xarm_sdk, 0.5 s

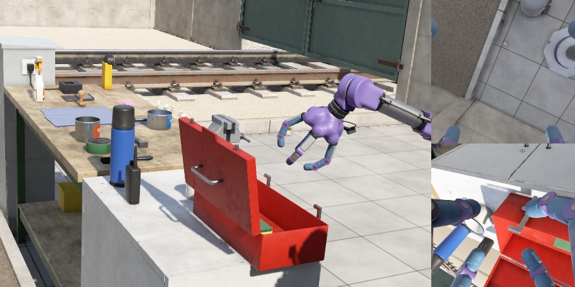R 628 -632 194, 51 -28 -81, 34 93 -10, 82, tips 0 -51 179, 51 0 179, 0 51 179, -51 0 179. L 344 362 445, 29 -3 -96, 7 -100 5, 195, tips 0 110 179, 110 0 179, 0 -110 179, -110 0 179. Camera 900 1217 733, -2 -96 -27, -100 0 7
right.set_servo_cartesian([628.1, -632.1, 193.8, -172.8, 35.1, 163.9])
right.set_gripper_position(357)
right.move_thumb(0.0, -51.1, 178.7)
right.move_index(50.7, 0.0, 179.1)
right.move_middle(0.0, 50.7, 179.1)
right.move_ring(-50.6, 0.0, 179.1)
left.set_servo_cartesian([344.0, 362.1, 445.5, 176.9, -16.4, 4.7])
left.set_gripper_position(850)
left.move_thumb(0.0, 109.8, 178.8)
left.move_index(109.9, 0.0, 178.8)
left.move_middle(0.0, -109.9, 178.8)
left.move_ring(-109.9, 0.0, 178.8)

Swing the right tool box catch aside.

right.set_servo_cartesian([680.4, -678.9, 161.4, -188.2, 25.4, 145.4])
right.set_gripper_position(356)
right.move_index(50.6, 0.0, 178.4)
right.move_middle(0.0, 50.5, 178.4)
right.move_ring(-50.6, 0.0, 178.4)
left.set_servo_cartesian([344.1, 361.9, 445.5, 176.9, -16.4, 4.7])
